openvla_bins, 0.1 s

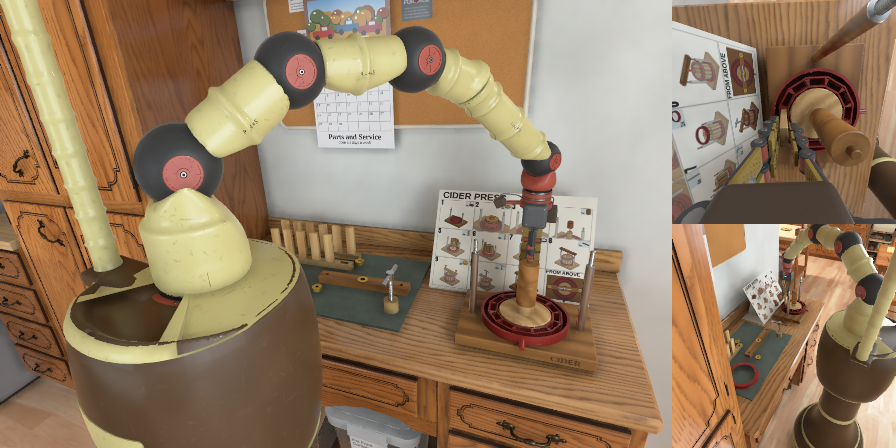R 488 105 1044, 8 92 39, -41 39 -83, 16. Base. Camera 699, -9 -92 -39

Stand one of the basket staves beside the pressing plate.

128 128 128 128 128 128 43 128 128 128
